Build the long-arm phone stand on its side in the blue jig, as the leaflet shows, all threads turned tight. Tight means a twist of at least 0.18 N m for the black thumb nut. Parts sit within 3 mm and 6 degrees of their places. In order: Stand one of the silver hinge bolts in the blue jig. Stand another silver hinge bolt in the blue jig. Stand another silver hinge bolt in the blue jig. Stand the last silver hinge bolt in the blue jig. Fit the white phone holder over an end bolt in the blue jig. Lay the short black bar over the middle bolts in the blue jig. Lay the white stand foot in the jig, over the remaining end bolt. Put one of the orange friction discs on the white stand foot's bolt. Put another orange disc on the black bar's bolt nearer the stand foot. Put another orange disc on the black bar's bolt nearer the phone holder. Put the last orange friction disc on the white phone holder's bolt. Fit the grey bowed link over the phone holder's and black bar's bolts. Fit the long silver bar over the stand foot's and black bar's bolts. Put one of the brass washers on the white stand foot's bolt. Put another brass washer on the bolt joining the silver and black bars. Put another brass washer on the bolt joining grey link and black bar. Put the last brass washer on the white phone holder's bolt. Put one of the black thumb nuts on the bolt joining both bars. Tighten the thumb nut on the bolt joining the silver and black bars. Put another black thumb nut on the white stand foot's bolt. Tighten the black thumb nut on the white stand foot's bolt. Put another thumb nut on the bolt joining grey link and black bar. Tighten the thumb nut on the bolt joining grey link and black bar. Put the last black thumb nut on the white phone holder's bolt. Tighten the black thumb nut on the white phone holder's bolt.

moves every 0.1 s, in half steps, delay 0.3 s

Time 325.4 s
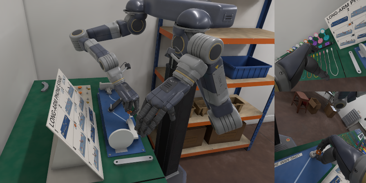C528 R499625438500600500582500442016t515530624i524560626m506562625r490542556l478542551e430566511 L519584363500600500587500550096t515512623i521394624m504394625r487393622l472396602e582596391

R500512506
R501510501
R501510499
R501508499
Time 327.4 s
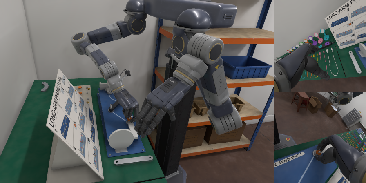C528 R500634438500600500582500442019t515529625i524561626m507563626r490543556l478542551e431571512 L519584363500600500587500550096t515512623i521394624m504394625r487393622l472396602e582596391

Rt501498500i500506500r500499503l500499503
Rr500498507l500499504
Ri500500499r500499504l500499502
Rm500500499l501497504
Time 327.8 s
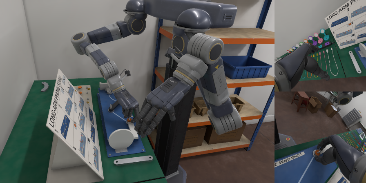C528 R500634438500600500582500442028t515525625i524567626m507568626r490542558l478541552e431571512 L519584363500600500587500550096t515512623i521394624m504394625r487393622l472396602e582596391

Rr500500502l501498503
Rr500500502
Rr500500502l500500502
Rr500500502
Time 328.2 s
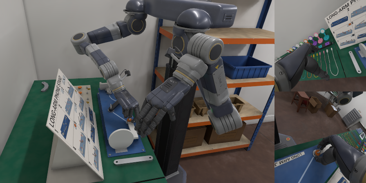C528 R500634438500600500582500442029t515524625i524569625m507569625r490541563l479538558e431571512 L519584363500600500587500550096t515512623i521394624m504394625r487393622l472396602e582596391

R500496503
R499480504l500501501
R496462507r500500501
R481452521500506500500
R461450535500514500500t500498499i500502500m500502500
R443462551500518500500
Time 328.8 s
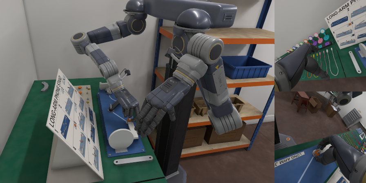C528 R499632438500600500582500442029t515524625i524569625m507569625r490541565l478538559e431570512 L519584363500600500587500550096t515512623i521394624m504394625r487393622l472396602e582596391

R430476563500518500500t500499500
R424488569500520500500
R422494569500520500500
R423498568500520500500
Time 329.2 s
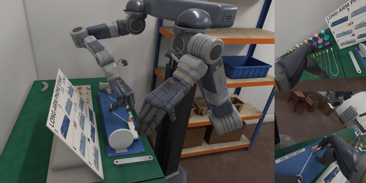C528 R489621446500600500575500434033t515523624i524570625m507571625r490540566l478539560e427563530 L519584363500600500587500550096t515512623i521394624m504394625r487393622l472396602e582596391

R423502568501520501500
R423506568501520501500
R421508567500520500500e550502588
R421512567500520500500e554506578
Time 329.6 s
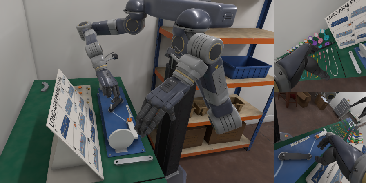C528 R474620459500600499565499424033t515523624i524571625m507571625r490540566l478539560e430561551 L519584363500600500587500550096t515512623i521394624m504394625r487393622l472396602e582596391

R423516568500518500500e552502565
R424522566503518500500e547502556
R426526565503520500500e545510543
R428532562500520500500e542512535
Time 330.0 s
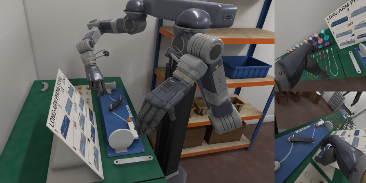C528 R454623476500600499551499414033t515523624i524571625m507571625r490540566l478539560e444561575 L519584363500600500587500550096t515512623i521394624m504394625r487393622l472396602e582596391

R430538560500520500500e537514528
R438542554501518501500e528518517
R450544544501516501500
R465540530501512501500
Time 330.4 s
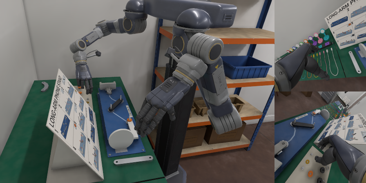C528 R439628489501600500539499408033t515523624i524571625m507571625r490540566l478539560e452563582 L519584363500600500587500550096t515512623i521394624m504394625r487393622l472396602e582596391

R478532521500510500500
R491516510
hold
hold
